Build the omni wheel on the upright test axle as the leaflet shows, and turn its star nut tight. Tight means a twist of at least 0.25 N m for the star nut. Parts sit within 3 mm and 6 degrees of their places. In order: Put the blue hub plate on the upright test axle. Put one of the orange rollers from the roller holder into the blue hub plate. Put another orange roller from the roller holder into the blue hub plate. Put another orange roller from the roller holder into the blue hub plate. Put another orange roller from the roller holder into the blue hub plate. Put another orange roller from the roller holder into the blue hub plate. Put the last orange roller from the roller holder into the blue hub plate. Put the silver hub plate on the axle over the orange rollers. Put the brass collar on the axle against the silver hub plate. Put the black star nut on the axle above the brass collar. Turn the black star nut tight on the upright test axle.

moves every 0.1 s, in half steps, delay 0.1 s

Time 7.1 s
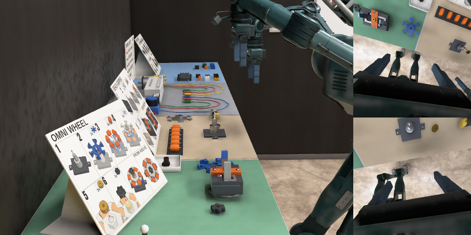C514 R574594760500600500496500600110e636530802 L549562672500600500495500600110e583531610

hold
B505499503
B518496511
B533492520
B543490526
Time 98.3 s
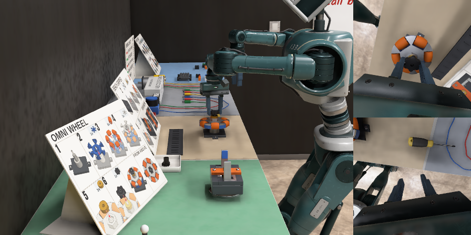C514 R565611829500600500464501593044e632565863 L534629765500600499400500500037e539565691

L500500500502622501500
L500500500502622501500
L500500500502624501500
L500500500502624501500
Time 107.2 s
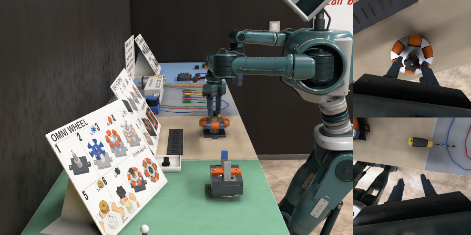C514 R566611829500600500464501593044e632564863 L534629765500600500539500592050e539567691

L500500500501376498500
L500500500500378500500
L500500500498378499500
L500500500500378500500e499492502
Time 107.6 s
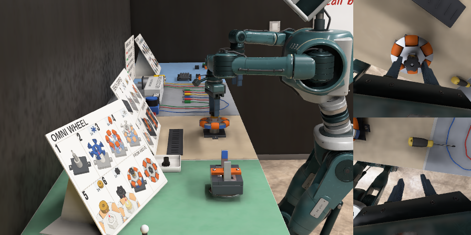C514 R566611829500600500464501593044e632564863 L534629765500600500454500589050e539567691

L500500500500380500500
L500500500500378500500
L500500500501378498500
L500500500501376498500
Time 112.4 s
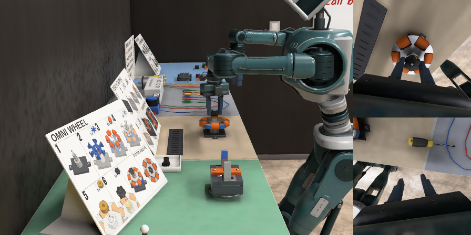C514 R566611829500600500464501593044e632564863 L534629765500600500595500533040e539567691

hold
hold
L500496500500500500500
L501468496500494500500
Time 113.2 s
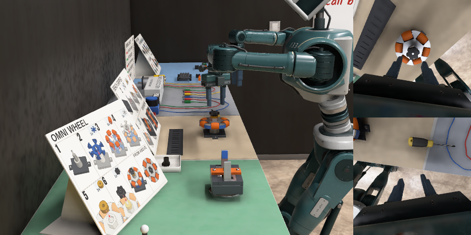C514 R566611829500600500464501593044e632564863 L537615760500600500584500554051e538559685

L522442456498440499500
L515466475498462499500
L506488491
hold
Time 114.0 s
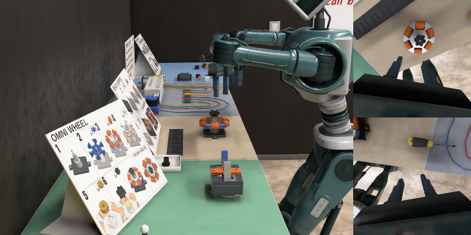C514 R566611829500600500464501593044e632564863 L540607754500600500566501575051e538554679

hold
hold
hold
hold
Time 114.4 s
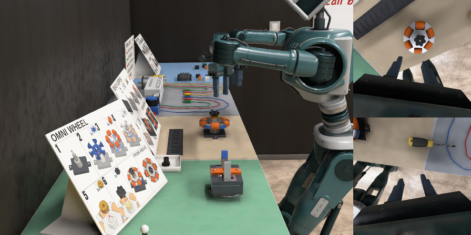C514 R566611829500600500464501593044e632564863 L540607754500600500566501575051e538554680

done
